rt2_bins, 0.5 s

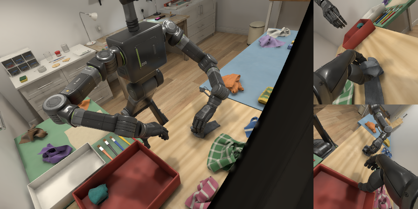R 388 -296 980, 1 0 -100, 0 100 0, 60, tips 15 9 124, 21 84 125, 4 84 125, -13 85 122, -28 87 109. L 418 -13 842, -2 -20 -98, 12 97 -20, 33, tips 15 -23 125, 21 -70 126, 4 -71 126, -13 -71 122, -27 -73 109. Base. Camera 843 -561 1619, -63 44 -64, 68 72 -17

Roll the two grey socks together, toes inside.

0 128 128 128 128 128 128 95 128 128 128 128 128 128 128 128 128 128 128 128 128 128 128 128 130 130 188 120 125 155 129 130 128 128 127 128 128 127 128 128 126 127 128 127 128 128 128 128
